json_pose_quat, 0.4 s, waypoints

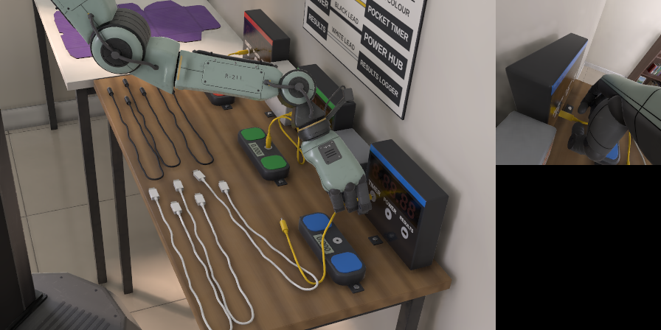R 745 205 837, 23 22 -95, 71 -70 1, 9, tips 21 36 128, 24 76 130, 8 53 81, -14 50 73. Base. Camera 1004 -902 1702, -34 75 -57, 90 43 4
{"arm": {"position": [0.745, 0.205, 0.837], "rotation": [0.059, -0.911, -0.380, -0.151], "gripper": 0.009, "thumb": [0.021, 0.036, 0.128], "index": [0.024, 0.076, 0.130], "middle": [0.008, 0.053, 0.081], "ring": [-0.014, 0.050, 0.073]}, "base": [0.000, 0.000, 0.000]}

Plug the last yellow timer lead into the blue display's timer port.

{"arm": {"position": [0.744, 0.207, 0.837], "gripper": 0.002, "thumb": [0.022, 0.041, 0.129], "index": [0.024, 0.071, 0.131], "middle": [0.008, 0.053, 0.089], "ring": [-0.014, 0.049, 0.080]}}
